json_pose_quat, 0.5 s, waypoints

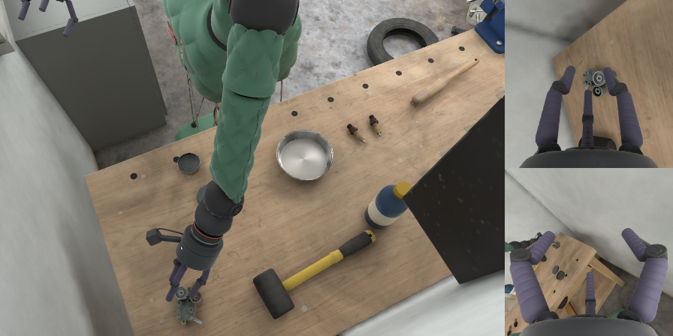R 481 0 257, 59 79 -20, 79 -61 -6, 102. L 415 671 95, 61 35 -72, 12 -93 -35, 50. Camera 350 850 978, -20 -38 -90, -91 42 2
{"right": {"position": [0.481, 0.000, 0.257], "rotation": [0.301, -0.703, -0.326, -0.556], "gripper": 0.102}, "left": {"position": [0.415, 0.671, 0.095], "rotation": [0.190, -0.926, 0.003, -0.326], "gripper": 0.050}}

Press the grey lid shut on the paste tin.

{"right": {"position": [0.480, -0.001, 0.257], "rotation": [0.302, -0.702, -0.326, -0.557]}, "left": {"position": [0.332, 0.564, 0.114], "rotation": [0.175, -0.919, 0.058, -0.348], "gripper": 0.057}}
